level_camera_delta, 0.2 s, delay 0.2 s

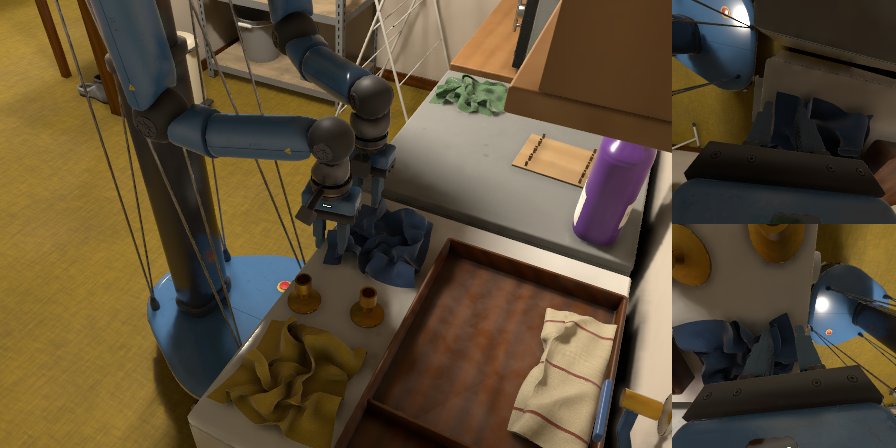R -7 717 746, 0 100 0, -96 0 29, 32. L 63 718 883, 0 100 0, 90 0 -44, 32. Base. Camera 1610, 0 67 74, 100 0 0

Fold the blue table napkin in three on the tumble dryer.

R498522501500489500500 L499521500501499500500
